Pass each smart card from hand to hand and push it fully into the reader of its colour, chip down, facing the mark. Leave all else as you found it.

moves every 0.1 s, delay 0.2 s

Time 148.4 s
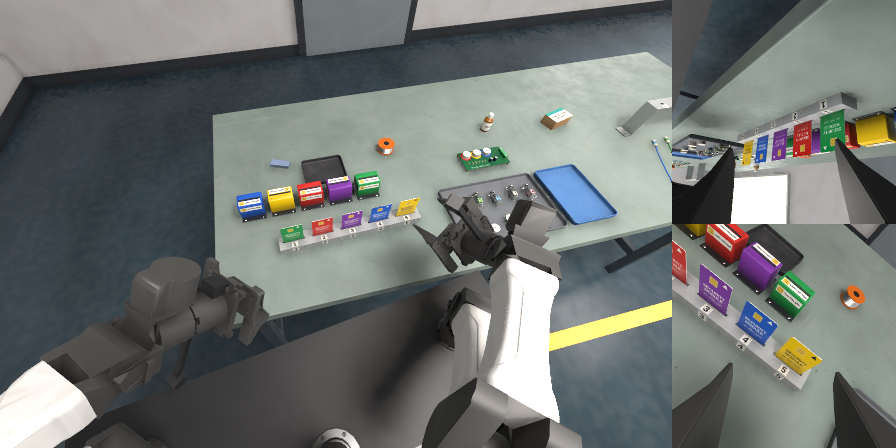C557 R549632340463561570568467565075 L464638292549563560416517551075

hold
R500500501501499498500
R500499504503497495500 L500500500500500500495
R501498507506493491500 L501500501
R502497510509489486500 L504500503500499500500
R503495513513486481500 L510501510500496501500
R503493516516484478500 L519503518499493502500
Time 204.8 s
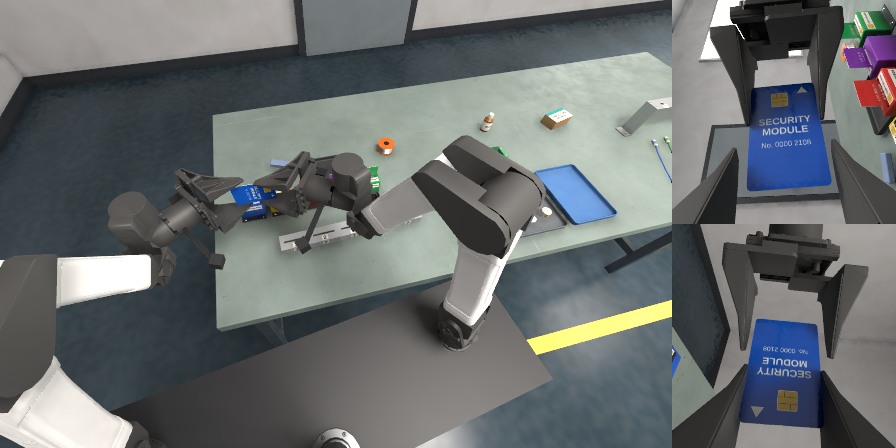C557 R458620346406502533500400505053 L455617343568497573507600498069

hold
L501500502500499500481
hold
hold
L501501502499500500495
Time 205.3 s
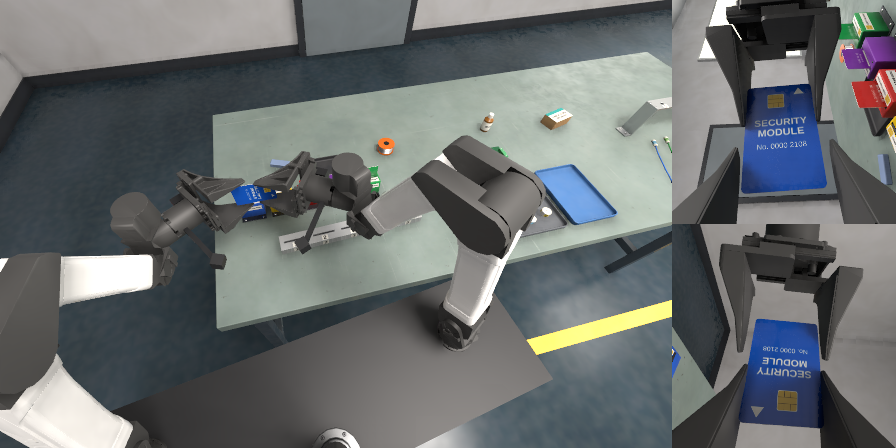C557 R458620346406502533500400504053 L455617343568497573507600497067

hold
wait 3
R498498501500500501517
R499499501
R502498500 L499502500
R506498498 L497502498
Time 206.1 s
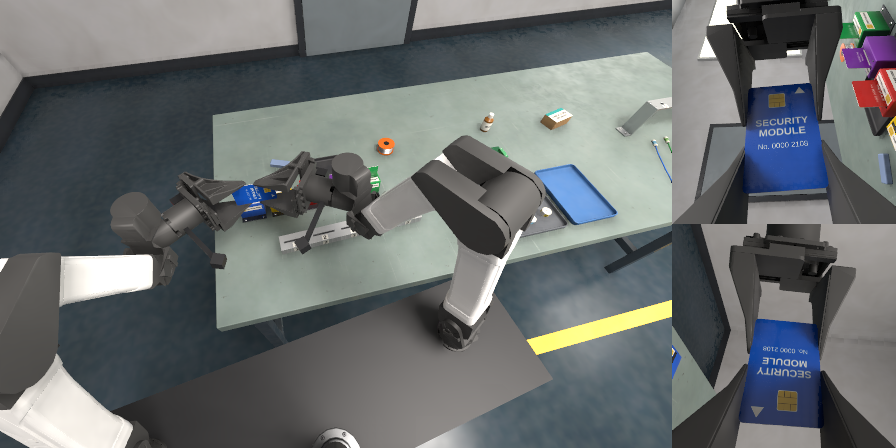C557 R458620346406502533499400505055 L455617343568497573508600497053

R512498495501500500500 L496502495499500501500
R520498494501500499500 L493502494499499503500
R531500494503501495500 L490501499499496507500
R541507496504502490500 L490500506499493512500
R549513500507503483500 L494504512497492519500
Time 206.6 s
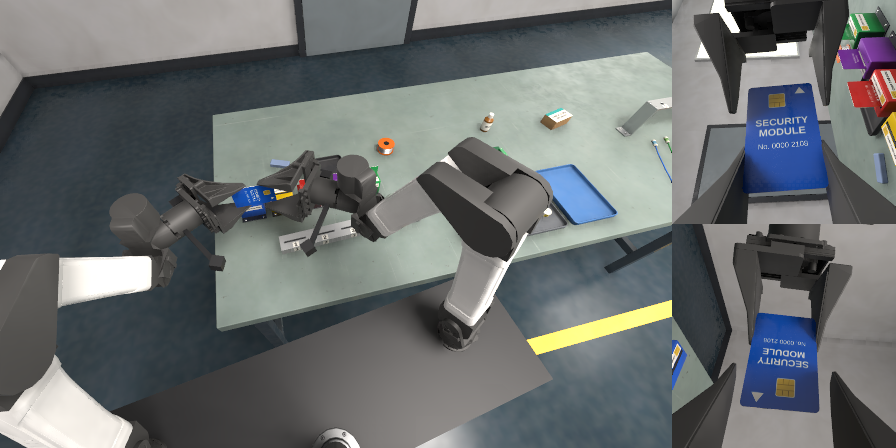C557 R462620345406503533499400504070 L453618342567499574506600496053

R553517503509504477500 L497507517495492525500
R555516508510504473500 L497509519493493529500
R556515512510504471500 L497510518492495531500
R557516514510503469500 L496513519491497532500
R558515514511502468500 L496516519489499532500
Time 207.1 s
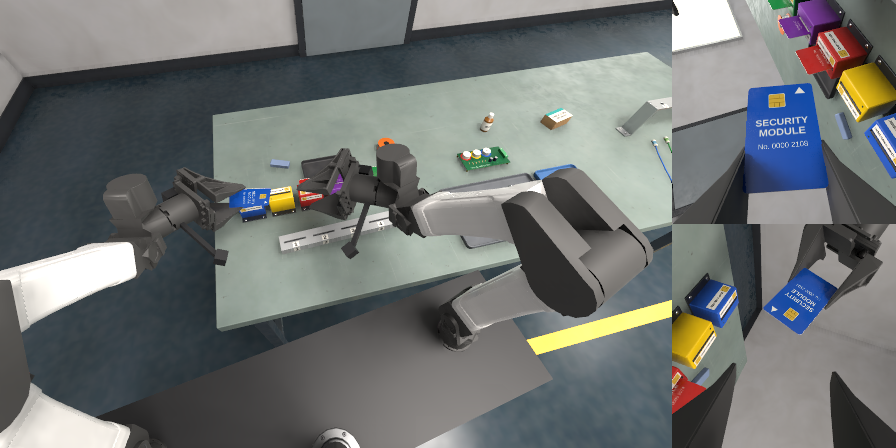C557 R485625347412525541469405492070 L450624348554527580474596485053

R558515513510501468500 L496517519488501532500
R558516512509501468500 L496519517488503532500
R558518511507500468500 L496519516488504532500
R560520511506499467500 L496519516487505532500
R562519512505498466500 L496517515487507531500
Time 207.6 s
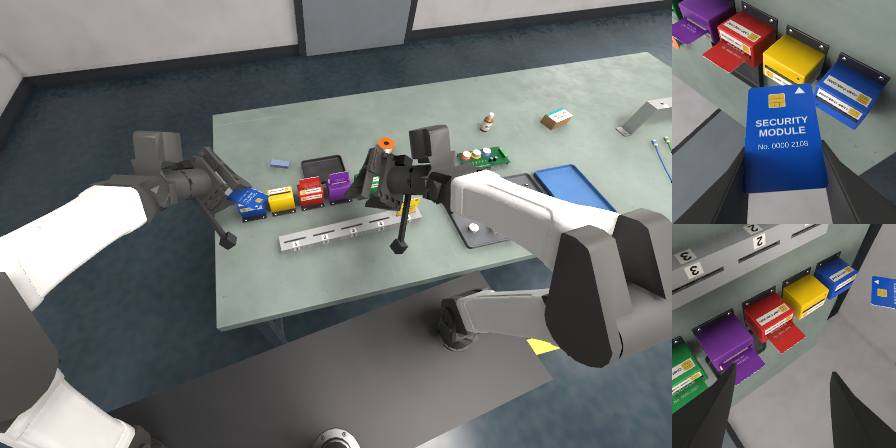C557 R513636353438560550424437482070 L448631357528563573430565470053

R561518513504498467500 L497515512487507529500
R555515511503498471500 L497513509489506524500
R546511509502498477500 L497511507491505518500
R532507508501498485500 L498509504494504511500
R519505506501499491500
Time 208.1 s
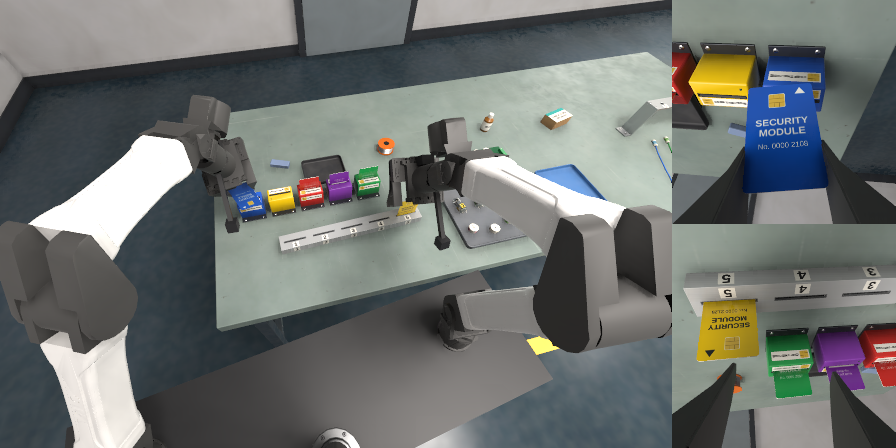C557 R542646358475580555404487476070 L446638364497582557407519469053

R509503505 L500505500498501503500
R504501504501500498500 L501504500
hold
hold
L497506503500500500500
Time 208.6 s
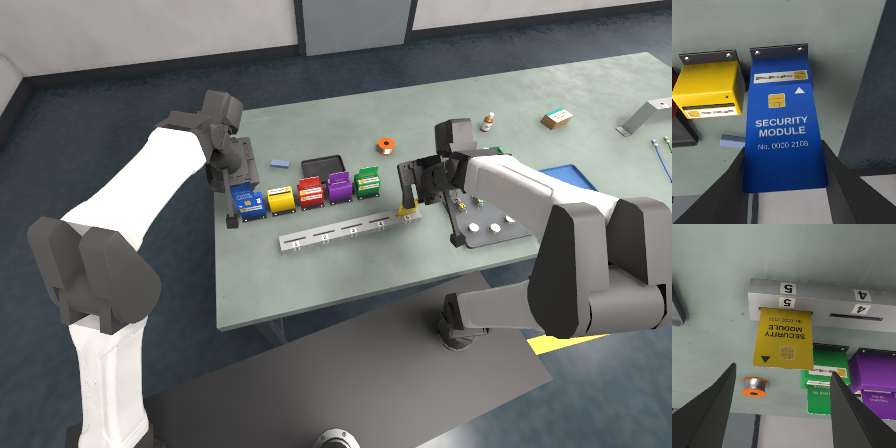C557 R550648360486582556403501474070 L445639365491584554405508471053

L493508508501500498500
L493510513502501497500
L491512517503500496500
L491511519504500495500
L492509519505500495500
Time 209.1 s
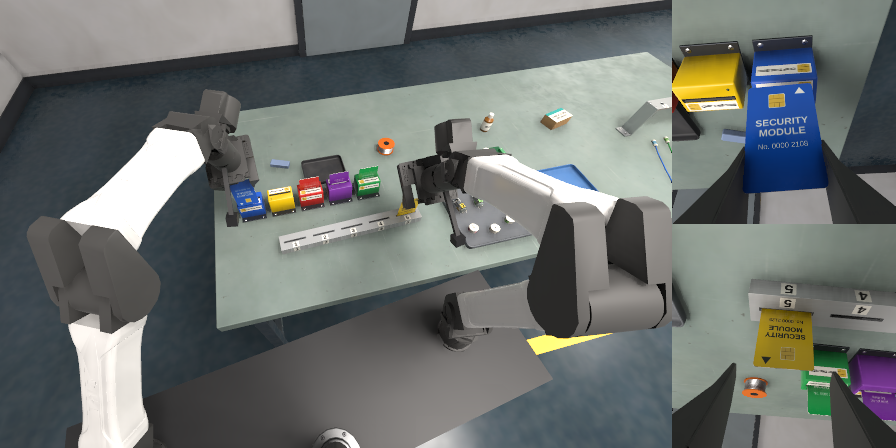C557 R550648360486582556403501474070 L443639368493582556405512472053

L494507514504500497500
L497508508
L498509504500501499500
hold
hold
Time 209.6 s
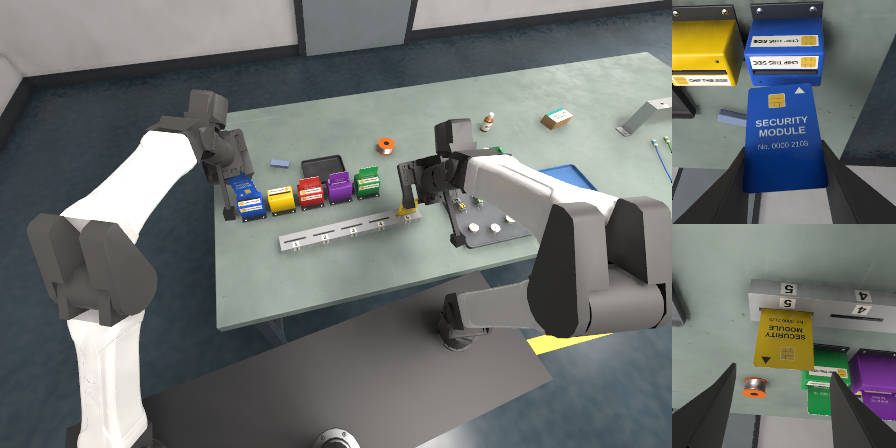C557 R550648360486582556403501474070 L441640375498578563406520472053

L499510500
hold
L500511500
L502513500497501500500
L501516499
L501516500497500500500
L500515501497500500500
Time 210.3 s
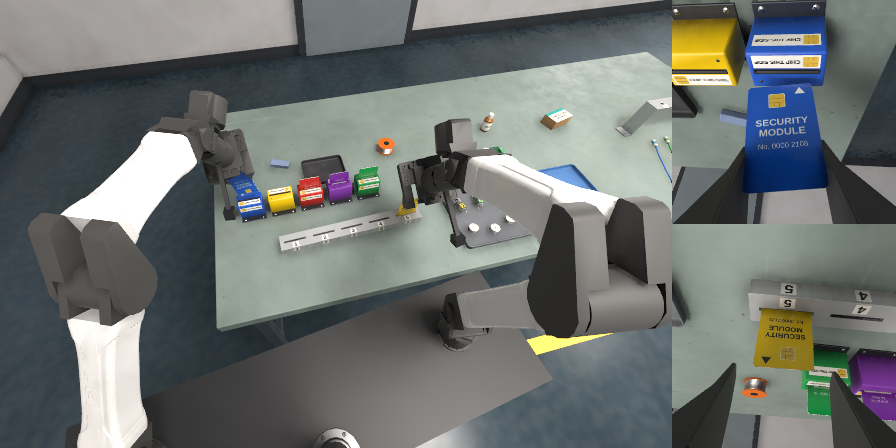C557 R550648360486582556403501474070 L441641375499578563406521473053

L500513501
L502505502502500500500
L499499503505499501500
L496503501503499503500
L493508499499499506500
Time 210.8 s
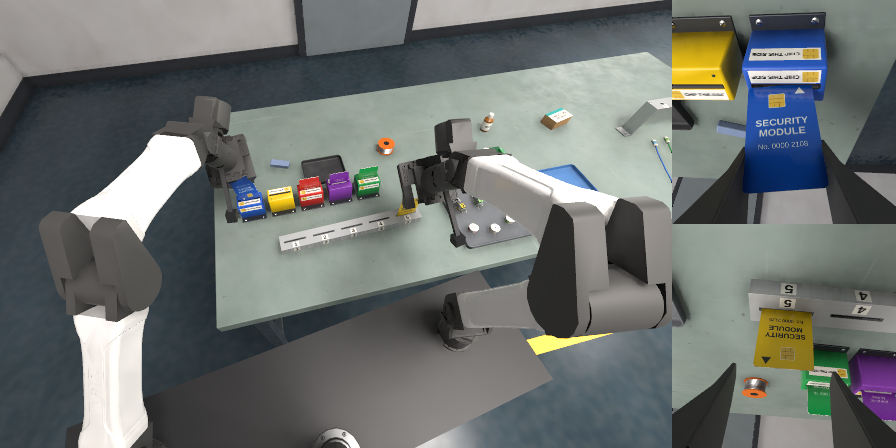C557 R550648360486582556403501474070 L442645375499579561406520473053

L492514495496499509500
L493519491493499510500
L500522490492500509500
L505525490491501508500
L504523489
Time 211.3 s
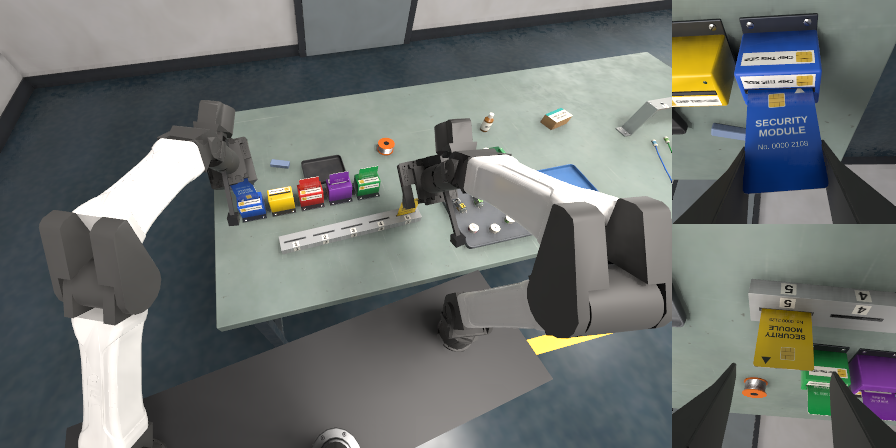C557 R550648360486582556403501474070 L441646375494578562405514472053

L502518489
hold
hold
R499506501499500499500 L499528486491501501500
R497512501499501499500 L497541483489501501500
R496517503 L497547480487501501500
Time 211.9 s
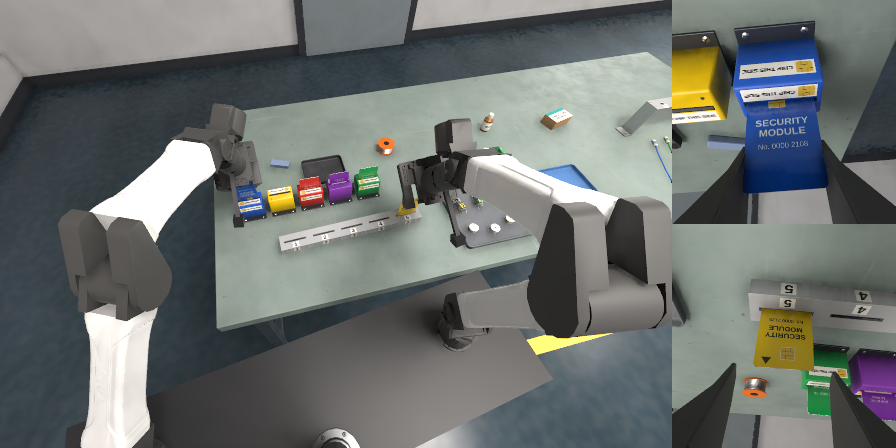C557 R550648360486582556403501474070 L442649375489579560404508472053

R496519505 L497548476486501502500
R496520508499501500500 L497554472484501502500
R497520509 L494558469482501502500
R497520508 L495559465480502502500
R497518506 L496560461479502503500
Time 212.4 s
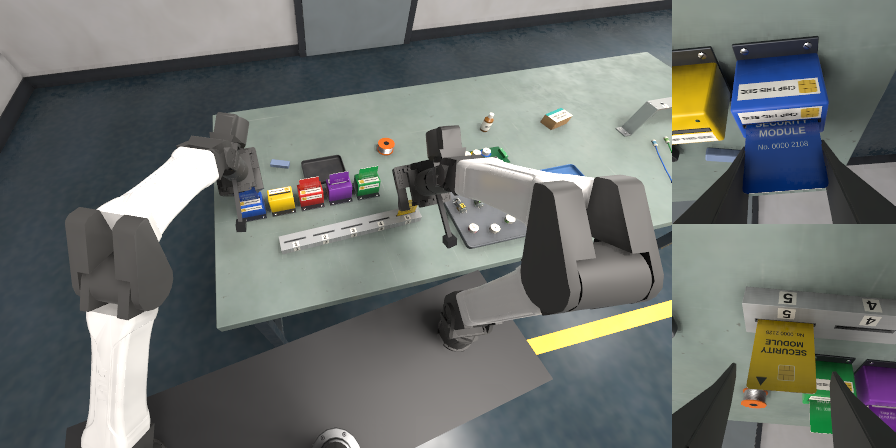C557 R549655364487582555403502475070 L442655375489580559404508472053

R497513504 L496561458478502503500
R498509502 L493561459
L495548469483501502500
R500505500500501500480 L499532481490501501500
L500519491495501501500
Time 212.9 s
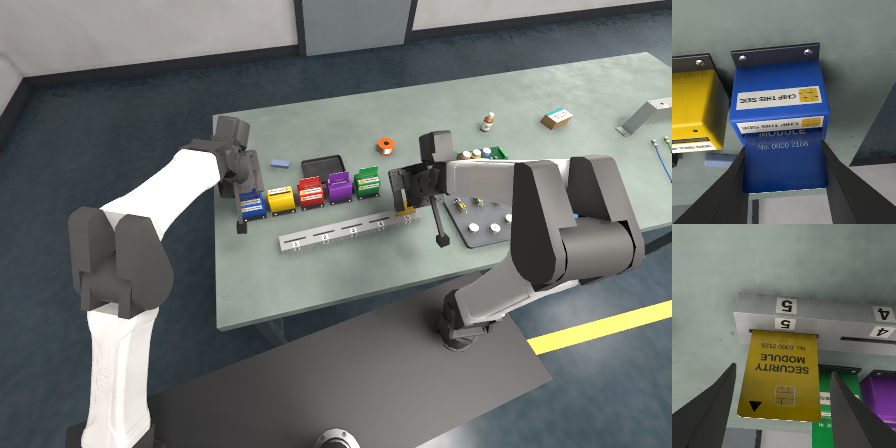C557 R548660367487582555403502475070 L442657375490580559404508472053

L500509498499500500500
R500504498499500500494 L500507500
L501507500
hold
hold
hold
